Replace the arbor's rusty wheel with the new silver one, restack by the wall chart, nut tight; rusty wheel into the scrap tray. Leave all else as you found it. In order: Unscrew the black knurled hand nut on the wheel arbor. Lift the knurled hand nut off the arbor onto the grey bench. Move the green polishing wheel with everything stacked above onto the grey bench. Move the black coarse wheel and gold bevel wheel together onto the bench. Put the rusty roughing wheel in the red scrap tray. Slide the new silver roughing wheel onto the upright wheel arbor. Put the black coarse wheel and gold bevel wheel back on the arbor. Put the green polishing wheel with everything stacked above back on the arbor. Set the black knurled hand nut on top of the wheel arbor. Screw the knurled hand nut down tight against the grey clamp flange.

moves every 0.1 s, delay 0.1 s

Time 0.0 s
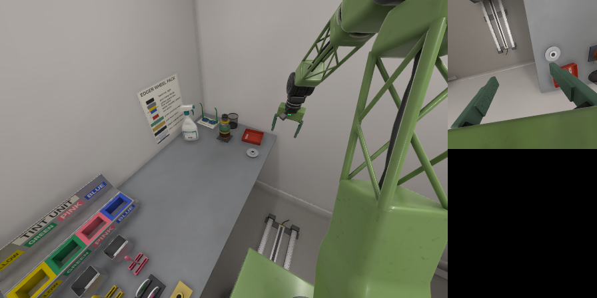C545 R578630409500600500412500548104e569488326 E529546

hold
B500500504
B500500513
B500500526
B500500539
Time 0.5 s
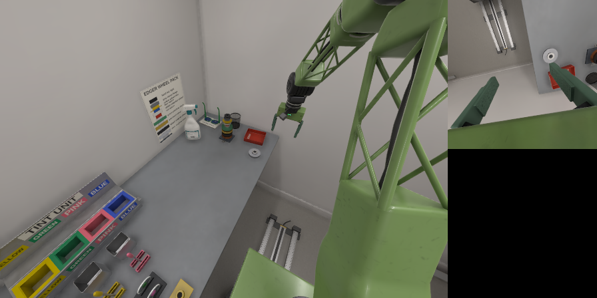C545 R578630409500600500412500548104e570488325 E529546

B500500550
B500500559
B500500567
B500500572
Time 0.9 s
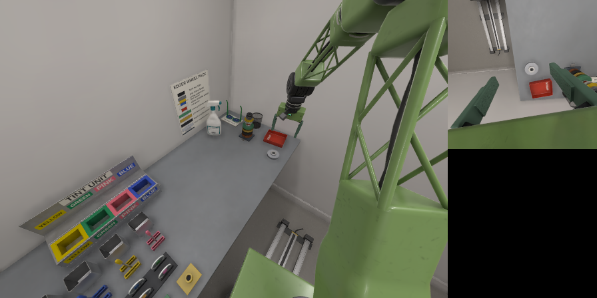C545 R578630409500600500412500548104e569488326 E529546

B500500574
B500500573
B500500571
B500500566
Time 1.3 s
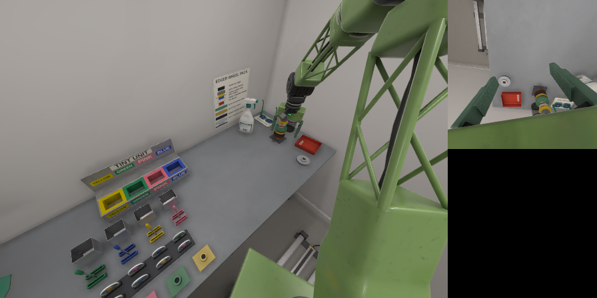C545 R578630409500600500412500548104e569488326 E529546

B500500559
B500500551
B500500540
B500500527
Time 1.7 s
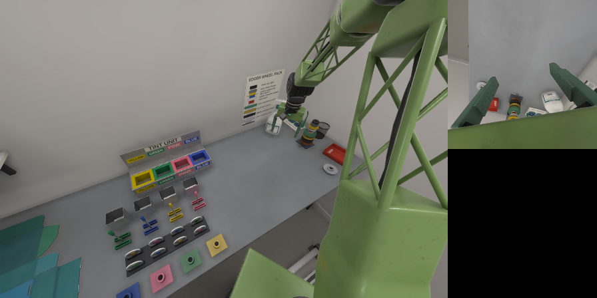C545 R578630409500600500412500548104e569488326 E529546

B500500514
hold
hold
hold
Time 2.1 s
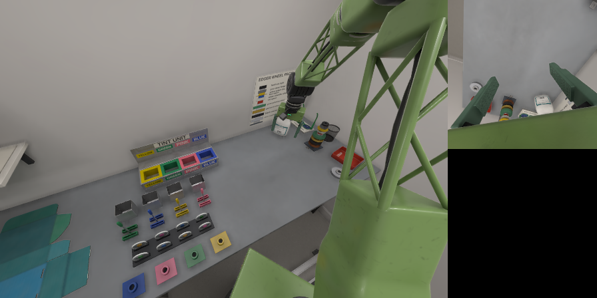C545 R578630409500600500412500548104e569488326 E529546

hold
hold
E492497
E468489
E435478
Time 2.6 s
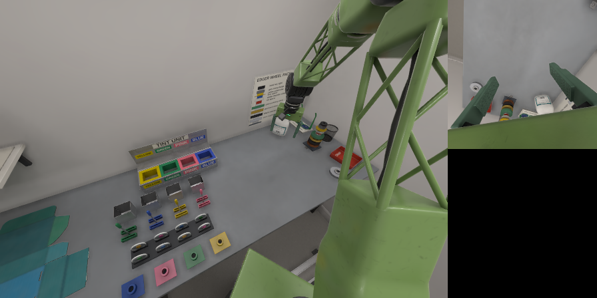C545 R571630412500600500410500544104e565488328 E527545

E406468
E391463
E396465
E420473
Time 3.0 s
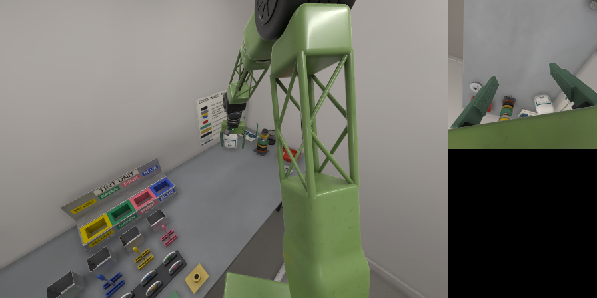C537 R501633423500600500400500509104e526490343 E505538

hold
hold
hold
hold
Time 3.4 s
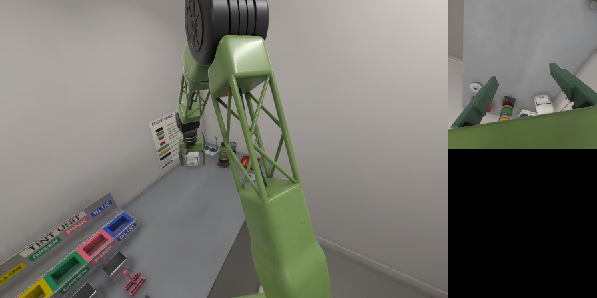C533 R460634418500600500401500487104e501492345 E493533

hold
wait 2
R504499504
R510498509
R520496518
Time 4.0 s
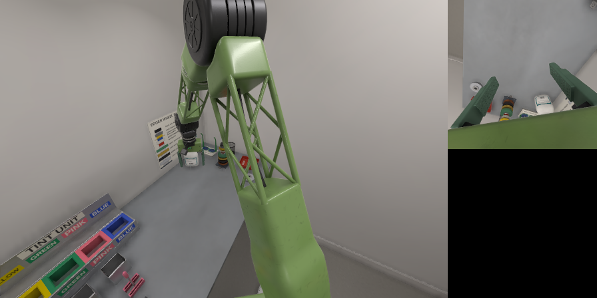C533 R461634419500600500401500487104e503492345 E493533

R527494525500499500500
R533493531
R536493533500499500500
R538493534500499500500
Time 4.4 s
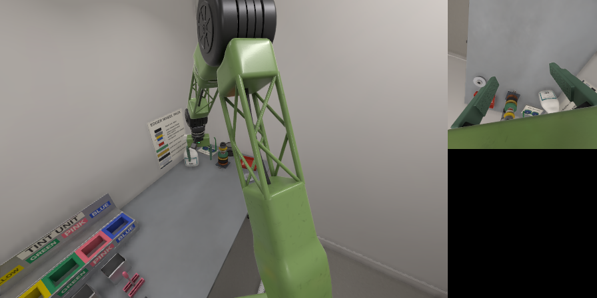C533 R473631430500600500401500486104e510493351 E493533

R538492535
R538492535500499500500
R538493535500498499500
R538493535
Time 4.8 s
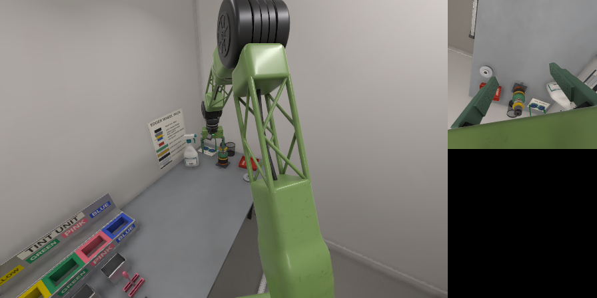C533 R490628446499600499401499484104e519496359 E493533

R537492534501499500500
R535492532501499500500
R530494528
R521496520
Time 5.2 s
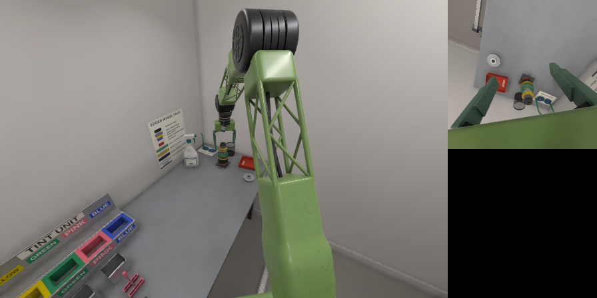C533 R506625461500600500401500483104e526500366 E493533

R513497511
R505499505
R501501502500499500500
hold
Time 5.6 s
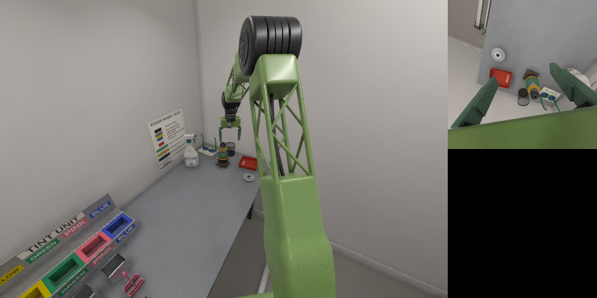C533 R510624465500600500402500483104e528501368 E493533

hold
R499501502500505500460
R498504505500510500460
R498507511500518500460
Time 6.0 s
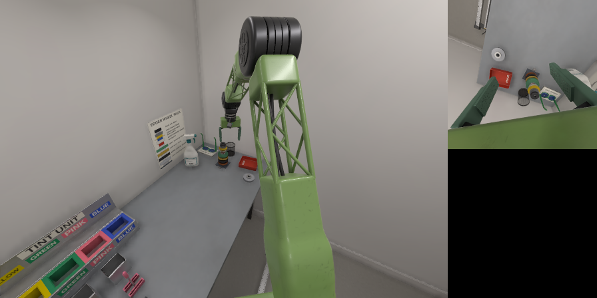C533 R510624466500600500401500487098e528501369 E493533

R497510516500526500466
R496512519500532500500
R495514521500536500500
R494514522500538500500
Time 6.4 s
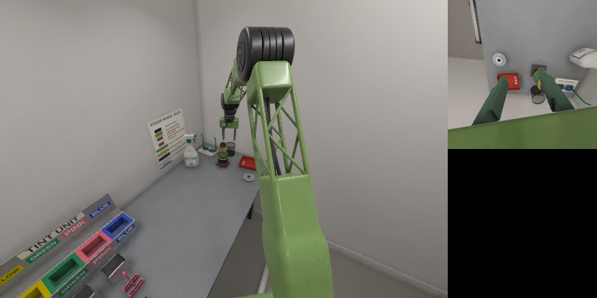C533 R509629473500600500404500529058e527508376 E493533

R494514523500539500500
R495514523501539500500
R495515522501538500500
R495514522500538500500
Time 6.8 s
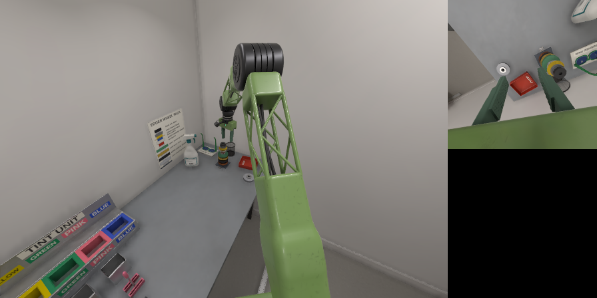C533 R506635483500600500437500577058e525516385 E493533

R495514522500538500500
R495514522500538500500
R495514522501539500500
R495515523501539500500
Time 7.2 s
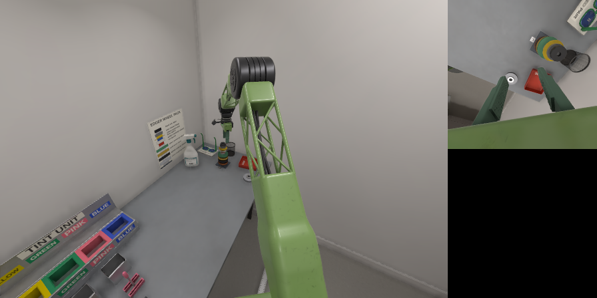C533 R504641493500600500490500600058e523525393 E493533

R495514523500538500500
R495514522500538500500
R495514522500538500500
R495514522501538500500
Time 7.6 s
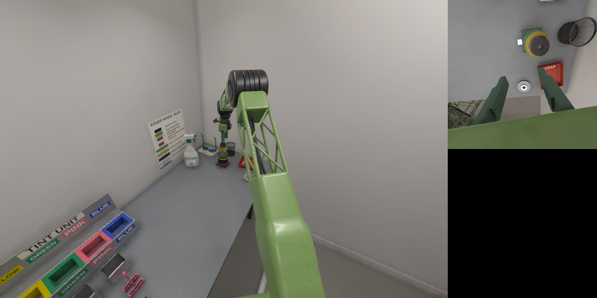C533 R502647501500600500541500591058e522533399 E493533

R495515522501538500500
R495513520500535500500
R496511517500530500500
R497507512500521500500
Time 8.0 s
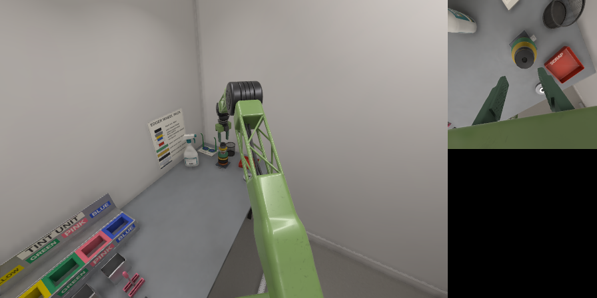C533 R500653512500600500586500550058e520545408 E493533

R498504507500512500500
R499502504501506500500
hold
hold
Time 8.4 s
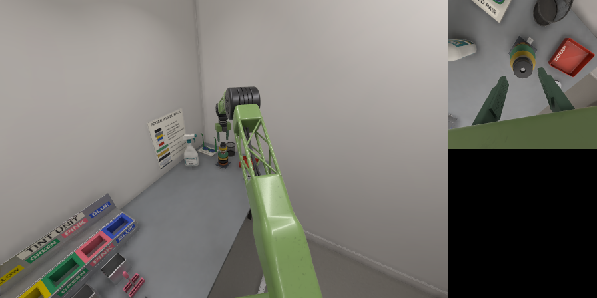C533 R499655515500600500594500535058e519548410 E493533

hold
R500506500
R501512500
R501519501
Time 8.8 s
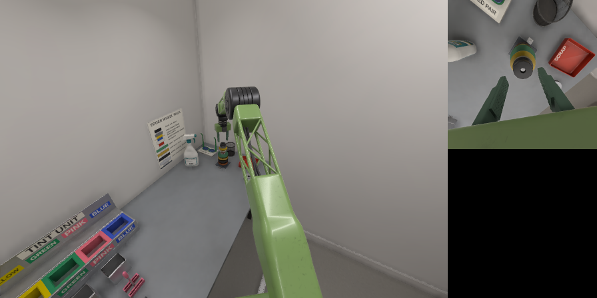C533 R499657515500600500594500535058e519549410 E493533

R500522501
R500519500
R500512500
hold
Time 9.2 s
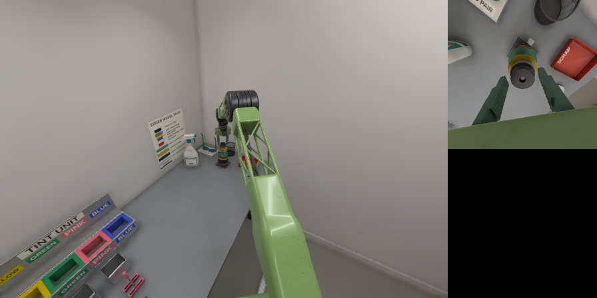C533 R499665515500600500594500535058e519552412 E493533

R500502500
hold
hold
R500500500500500500460
R500500500500500500460
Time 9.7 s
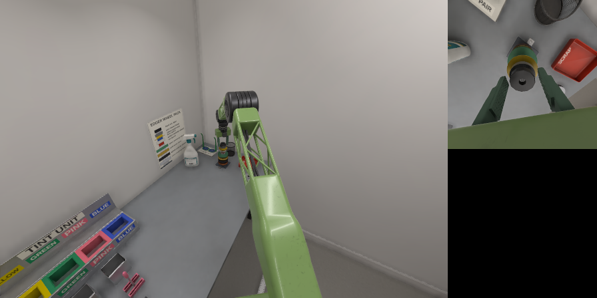C533 R499666515500600500594500535058e519552412 E493533

R500500500500500500460
R500500500500500500460
R500500500500500500490
R500500500500500500490
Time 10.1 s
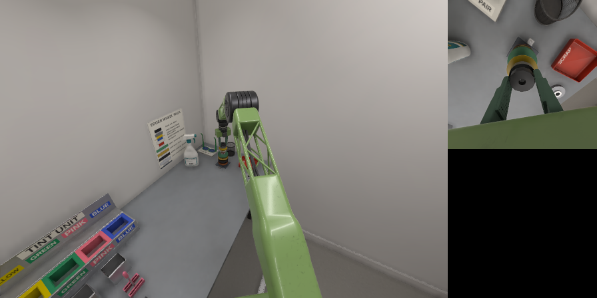C533 R499666515500600500594500535042e519552412 E493533

R500500500500500500490
hold
hold
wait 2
R500500500500489500500
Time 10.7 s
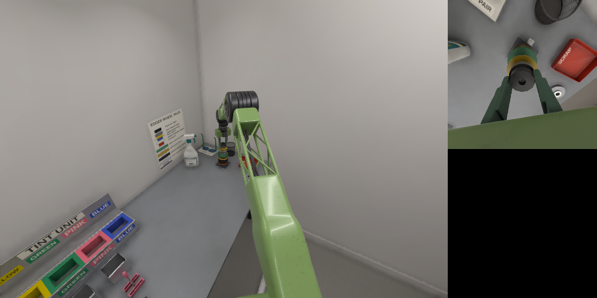C533 R499666515500600500594500535041e519552412 E493533

R500500500500477500500
R500500500500467500500
R500500500500461500500
R500500500500459500500
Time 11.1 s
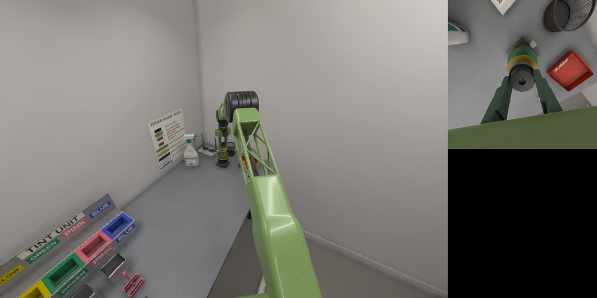C533 R499666515500600500574500567041e519553412 E493533

R499500500500459500500
R499500500500460500500
R499500500500460500500
R499500499500459500500
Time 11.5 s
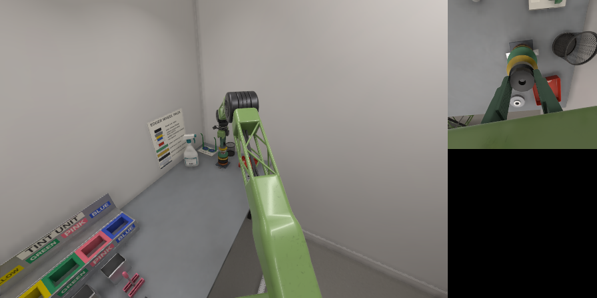C533 R499666515500600500528500596041e519553413 E493533

R499500499500459500500
R499500499500460500500
R499500499500460500500
R499500499500459500500
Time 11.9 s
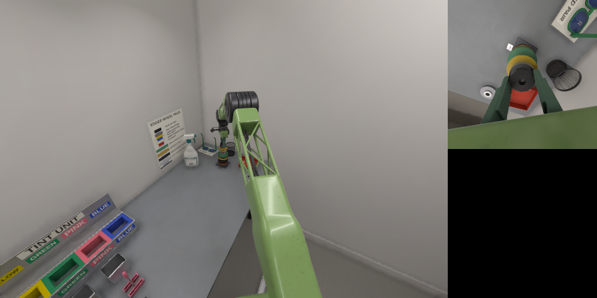C533 R499666515500600500467500595041e519553413 E493533

R499500499500459500500
R499500499500460500500
R499500498500460500500
R499500498500459500500
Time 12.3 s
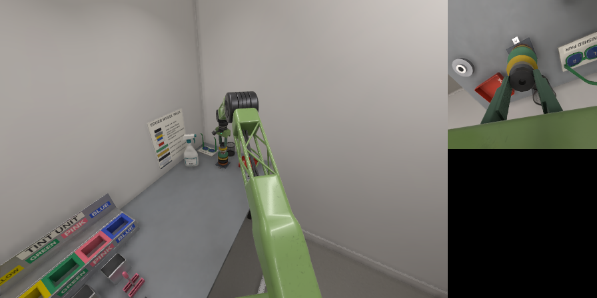C533 R499666515500600500414500552041e519553413 E493533

R499500498500459500500
R500500498500459500500
R500500498500460500500
R500500498500460500500
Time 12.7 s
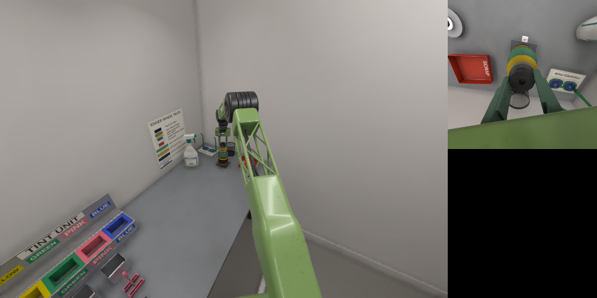C533 R499666515500600500400500491041e519553413 E493533

R500500498500459500500
R500500498500459500500
R500500498500460500500
R500500498500460500500
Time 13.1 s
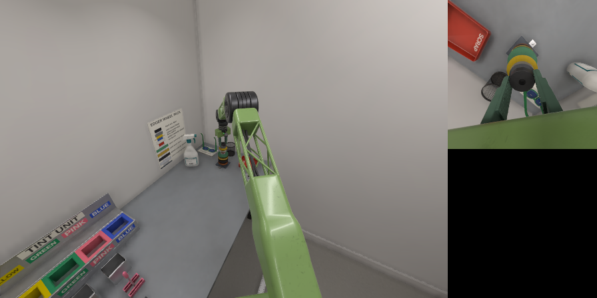C533 R499666515500600500424500435041e519553413 E493533

R500500498500459500500
R501500498500459500500
R501500499500460500500
R501500499500460500500
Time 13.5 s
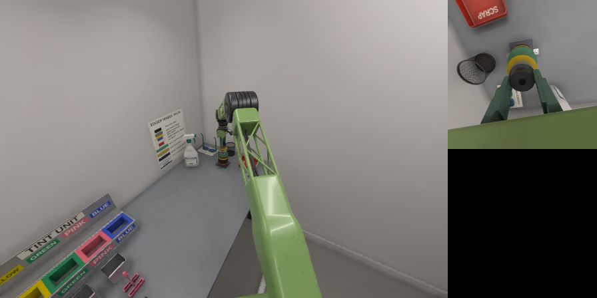C533 R499666515500600500476500403041e519553412 E493533

R501500499500459500500
R501500499500459500500
R501500499500460500500
R501500499500460500500
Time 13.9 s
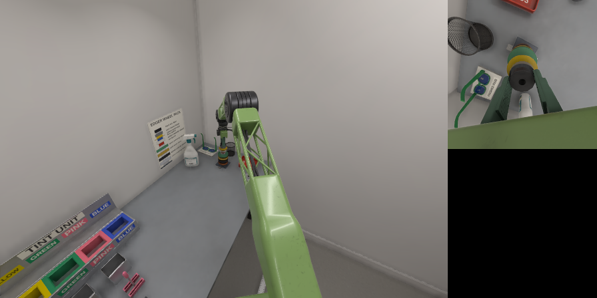C533 R499665515500600500537500407041e519552412 E493533

R501500499500459500500
R501500500500459500500
R501500500500460500500
R501500500500460500500
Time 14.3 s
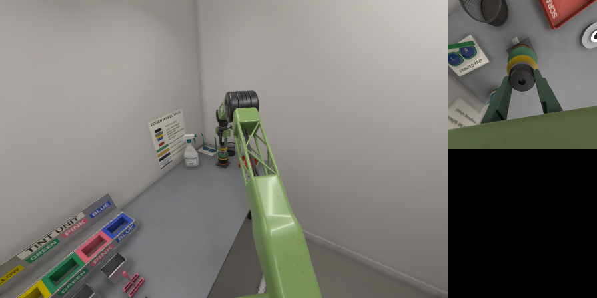C533 R499665515500600500584500446041e519552412 E493533

R500500500500460500500
R500500500500463500500
R500500500500477500500
hold
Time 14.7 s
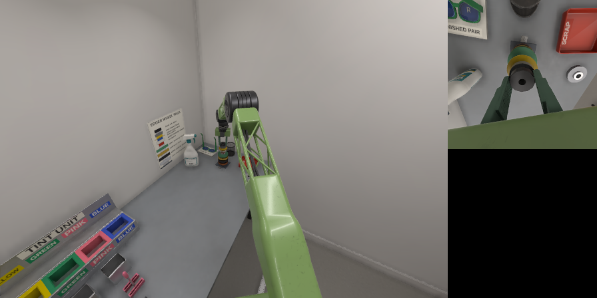C533 R499665515500600500600500499041e519552412 E493533

hold
hold
R500500500500511500510
R500500500500523500500
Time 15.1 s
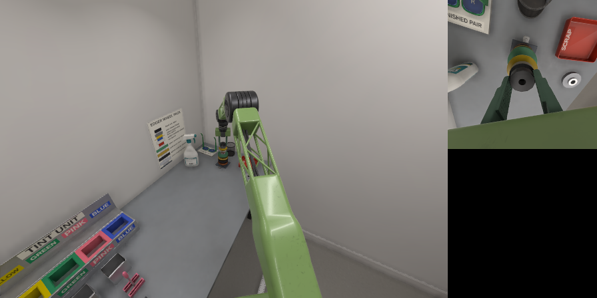C533 R499665515500600500600500499041e519552412 E493533

R500500500500532500500
R500500500500538500500
R500500500500540500500
R500500500500540500500
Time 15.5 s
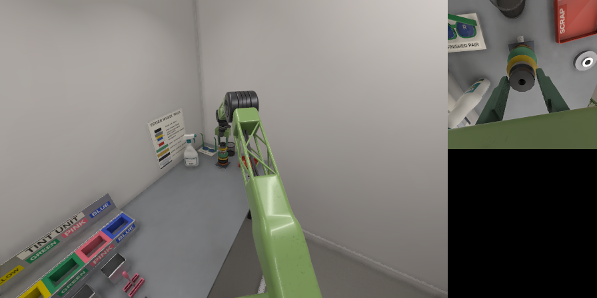C533 R499665515500600500587500450051e519552412 E493533

R500500500500540500500
R500500500500541500500
R500500500500541500500
R500500500500540500500
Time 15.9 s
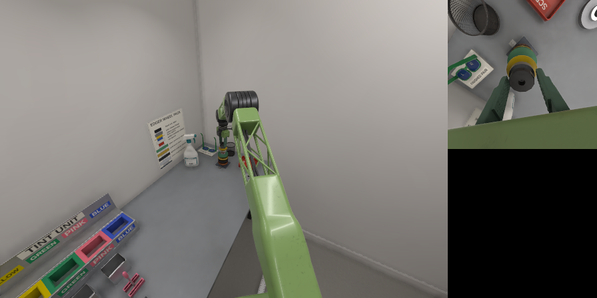C533 R499665515500600500549500413051e519552412 E493533

R500500500500540500500
R500500500500540500500
R500500500500540500500
R500500500500540500500
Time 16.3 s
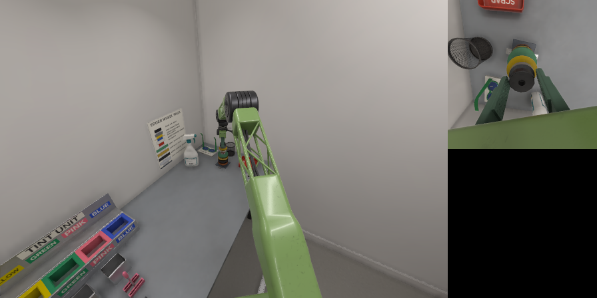C533 R499665515500600500481500402051e519552412 E493533

R500500500500541500500
R500500500500541500500
R500500500500540500500
R500500500500540500500
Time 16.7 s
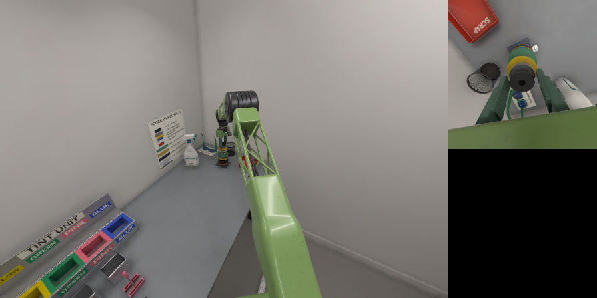C533 R499665515500600500433500426051e519552412 E493533

R500500500500540500500
R500500500500540500500
R500500500500540500500
R500500500500541500500
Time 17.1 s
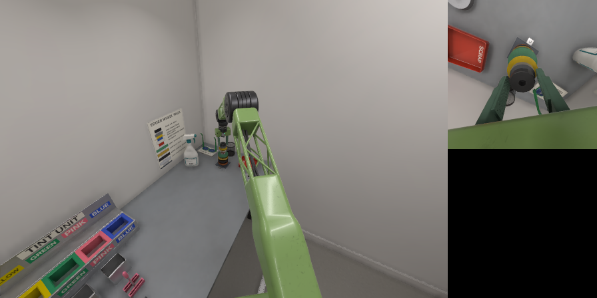C533 R499665515500600500401500486051e519553412 E493533

R500500500500541500500
R500500500500540500500
R500500500500540500500
R500500500500540500500
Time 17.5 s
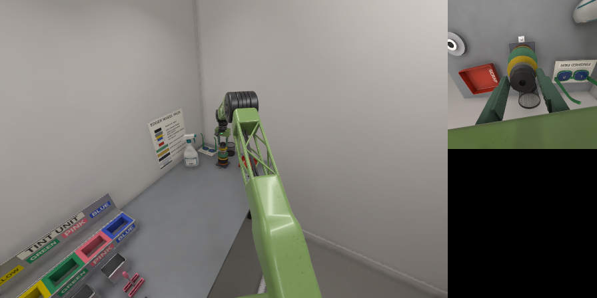C533 R499665515500600500408500539051e519553413 E493533

R500500500500540500500
R500500500501541500500
R500500500501541500500
R500500500500540500500
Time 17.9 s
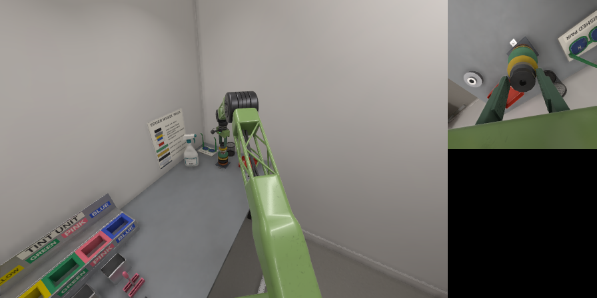C533 R499665515500600500455500589051e519552412 E493533

R500500500500540500500
R500500500500540500500
R500500500500540500500
R500501500500540500500
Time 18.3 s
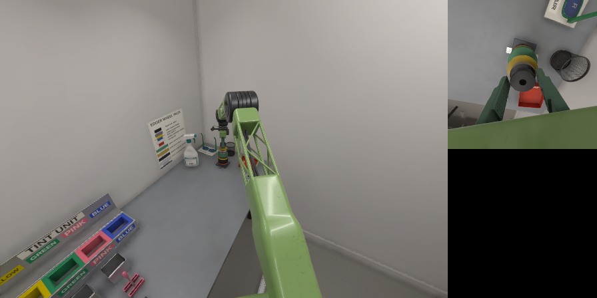C533 R499665515500600500514500599051e519553413 E493533

R500500500500540500500
R500499500500541500500
R500500500500541500500
R500500500500540500500
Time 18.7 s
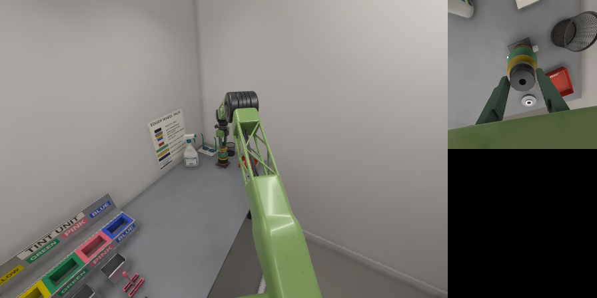C533 R499665515500600500569500572051e519553413 E493533

R500500500500533500500
R500500500500522500460
R500500500500508500460
R500500500500495500460
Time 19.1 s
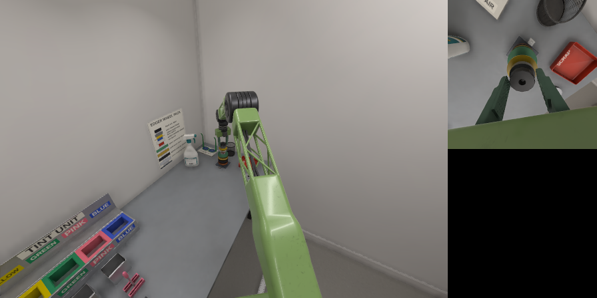C533 R499665515500600500592500538051e519553413 E493533

R500500500500481500460
R500500500500468500490
R500500500500462500490
R499500500500461500490
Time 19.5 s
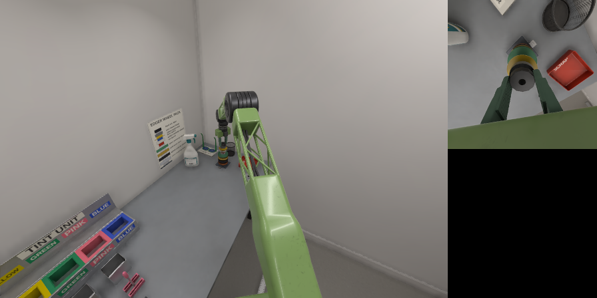C533 R499665515500600500579500561041e519553413 E493533

R499500500500460500500
R500500500500460500500
R500500500500460500500
R499500499500460500500
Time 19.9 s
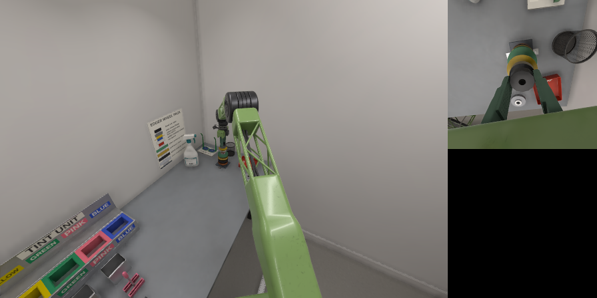C533 R499665515500600500523500597041e519553412 E493533

R499500499500461500500
R499500499500461500500
R499500499500460500500
R499500499500460500500
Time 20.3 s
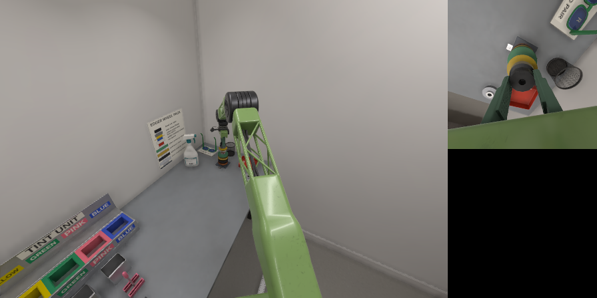C533 R499665515500600500464500593041e519552412 E493533

R499500499500460500500
R499500499500460500500
R499500499500460500500
R499500498499461500500
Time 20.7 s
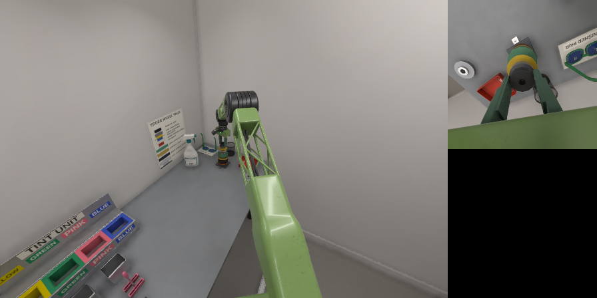C533 R499665515500600500417500555041e519552412 E493533

R500500498499461500500
R500500498500460500500
R500500498499460500500
R500500498499460500500
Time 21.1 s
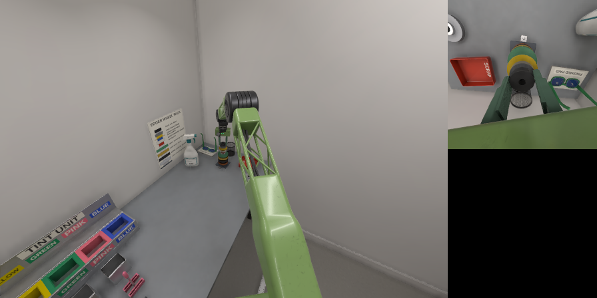C533 R499665515500600500400500498041e519553412 E493533

R500500498500460500500
R500500498499461500500
R500500498499461500500
R500500498500460500500
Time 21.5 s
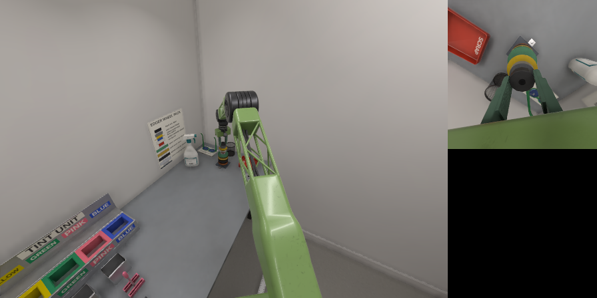C533 R499665515500600500419500442041e519552412 E493533

R500500498500460500500
R501500498499460500500
R501500499499460500500
R501500499500461500500
